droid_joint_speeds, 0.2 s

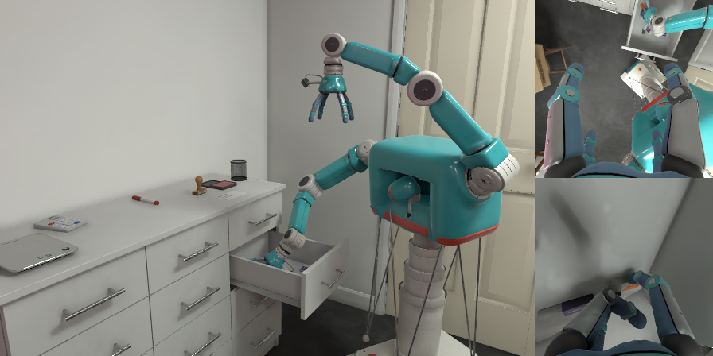R joints 42 48 -72 86 9 -57 96, 534 -341 18, 61 -22 -76, 72 -25 65, 62, tips 0 24 85, 15 0 124, 0 99 106, -15 0 124. L joints 156 13 -132 34 -7 110 -48, 418 -27 684, 0 0 -100, 0 -100 0, 126, tips 0 73 123, 73 0 123, 0 -73 123, -73 0 123. Torso joints 297. Camera 1095 1026 782, -39 -89 -23, -92 40 0

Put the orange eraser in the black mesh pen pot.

[0.09, 0.35, -0.05, 0.70, 0.26, -0.36, -0.35, 0.51, 0.000, 0.000, 0.000, 0.000, 0.000, 0.000, 0.000, 0.000, 0.000, 0.000, 0.000, 0.000, 0.00, 0.01, 0.00, 0.01, 0.00, 0.00, 0.00, 0.00, 0.000, 0.000, 0.000, 0.000, 0.000, 0.000, 0.000, 0.000, 0.000, 0.000, 0.000, 0.000, 0.000]
